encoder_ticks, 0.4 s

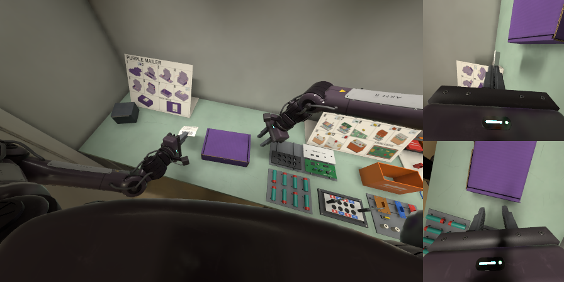R joints 102 48 -126 97 -49 19 38, 489 -192 140, -3 33 -94, 97 22 5, 36. L joints 57 65 -123 125 55 -31 -34, 463 160 168, 90 -28 -34, -35 1 -94, 0. Torso joints 823. Base. Head 6 58. Camera 123 6 698, 52 5 -85, 10 -100 0
3214,2595,620,3153,1491,2264,2476,36,2699,2786,652,3469,2668,1693,1659,0,823,0,0,2048,2112,2713

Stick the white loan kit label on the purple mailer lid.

3225,2420,605,3049,1417,2274,2150,36,2642,2540,697,3411,2779,1562,1530,0,823,0,0,2048,2111,2713
